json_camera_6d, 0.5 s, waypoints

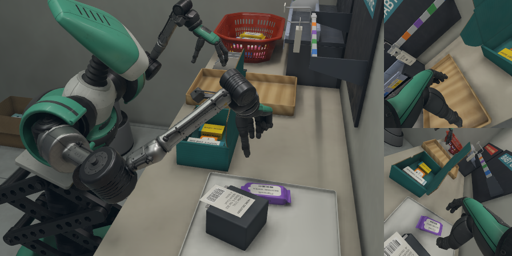R 148 36 1045, 16 88 45, 34 -47 81, 73, tips 15 3 124, 24 91 125, 6 91 125, -10 40 66, -22 39 60. L 64 -252 1582, 0 87 50, -97 -12 21, 96, tips 15 12 123, 21 -106 124, 4 -106 125, -13 -107 122, -28 -104 102. Base. Camera 1521, 0 -87 -50
{"right": {"position": [0.148, 0.036, 1.045], "rotation": [-0.925, -0.022, 0.378, 0.343, -0.473, 0.812], "gripper": 0.073, "thumb": [0.015, 0.003, 0.124], "index": [0.024, 0.091, 0.125], "middle": [0.006, 0.091, 0.125], "ring": [-0.010, 0.040, 0.066], "little": [-0.022, 0.039, 0.060]}, "left": {"position": [0.064, -0.252, 1.582], "rotation": [-0.241, 0.483, -0.842, -0.971, -0.120, 0.209], "gripper": 0.096, "thumb": [0.015, 0.012, 0.123], "index": [0.021, -0.106, 0.124], "middle": [0.004, -0.106, 0.125], "ring": [-0.013, -0.107, 0.122], "little": [-0.028, -0.104, 0.102]}, "base": [0.000, 0.000, 0.000]}

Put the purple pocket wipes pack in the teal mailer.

{"right": {"position": [0.203, 0.107, 1.102], "rotation": [-0.969, 0.075, 0.234, 0.167, -0.499, 0.851], "gripper": 0.073, "thumb": [0.015, 0.003, 0.124], "index": [0.024, 0.091, 0.125], "middle": [0.006, 0.091, 0.125], "ring": [-0.010, 0.040, 0.066], "little": [-0.021, 0.039, 0.060]}, "left": {"position": [0.064, -0.252, 1.582], "rotation": [-0.241, 0.482, -0.842, -0.971, -0.119, 0.209], "gripper": 0.096, "thumb": [0.015, 0.012, 0.123], "index": [0.021, -0.106, 0.124], "middle": [0.004, -0.106, 0.125], "ring": [-0.013, -0.107, 0.122], "little": [-0.028, -0.104, 0.102]}, "base": [0.000, 0.000, 0.000]}
